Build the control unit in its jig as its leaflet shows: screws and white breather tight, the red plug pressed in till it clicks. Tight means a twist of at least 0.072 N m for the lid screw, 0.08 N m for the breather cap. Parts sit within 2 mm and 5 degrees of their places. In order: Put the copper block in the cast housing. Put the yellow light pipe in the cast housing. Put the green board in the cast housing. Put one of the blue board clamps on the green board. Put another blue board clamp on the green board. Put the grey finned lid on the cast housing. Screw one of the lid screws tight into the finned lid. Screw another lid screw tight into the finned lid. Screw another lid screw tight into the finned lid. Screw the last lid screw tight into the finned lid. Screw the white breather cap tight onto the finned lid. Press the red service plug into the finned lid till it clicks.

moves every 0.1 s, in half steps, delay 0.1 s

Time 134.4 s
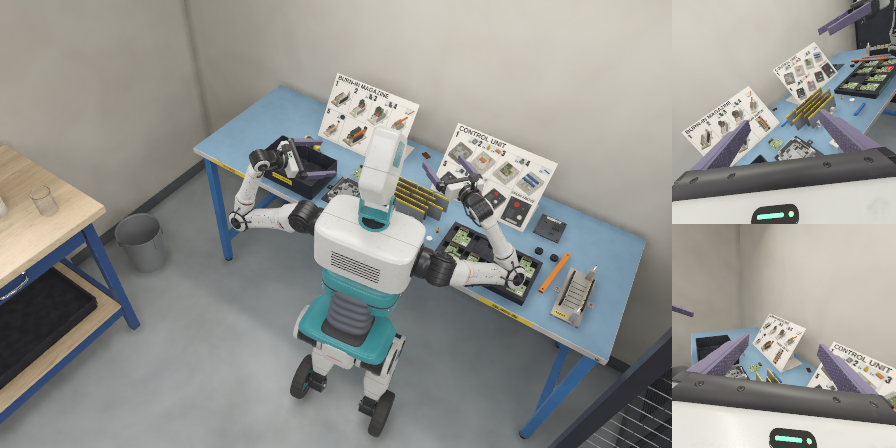C548 R606786584469507595595502531128e665844505 L507800601586529542534529411128e428852573

hold
R500496500 L500496500
R500484500e500484500 L500484500e500484500
R500470500e500470498 L500470500e502470498
R500458500e500458500 L500458500e500460500
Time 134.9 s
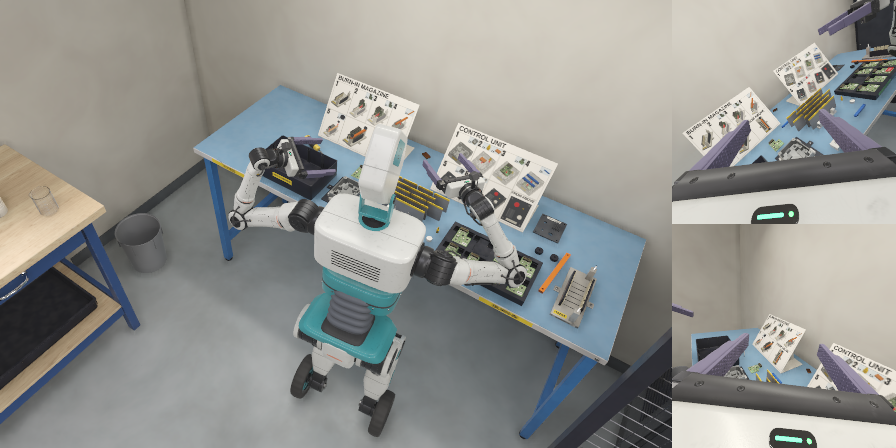C548 R606783584469507595595502531128e665842505 L507797601586529542534529411128e428851573

R500450500e503450505 L500450500e495448503
R500452500e503450505 L500450500e495448503
R500458500e500458502 L500458500e500458500
R500458500e500460500 L500460500e500460500
